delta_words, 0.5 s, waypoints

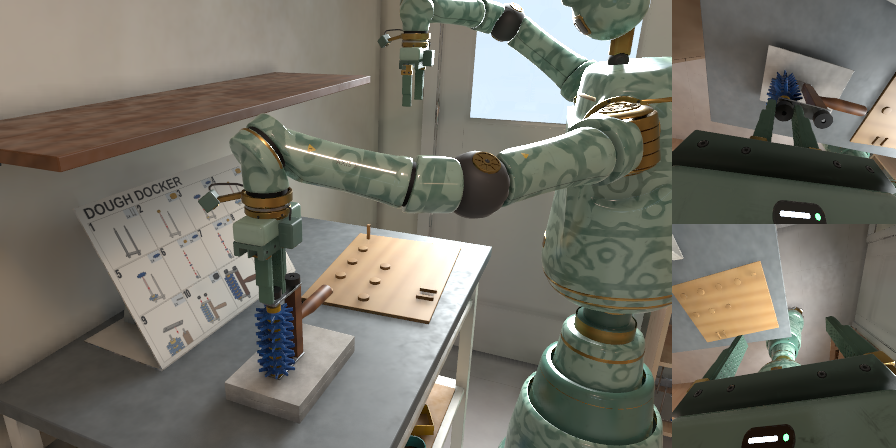R 188 191 1359, 0 100 0, 36 0 93, 110. L -96 372 701, 0 100 0, 40 0 92, 24. Base. Camera 552, 0 36 93, 100 1 0

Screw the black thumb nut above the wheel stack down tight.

R right 0 L left 1 tipaway 0 open 10 B500500500
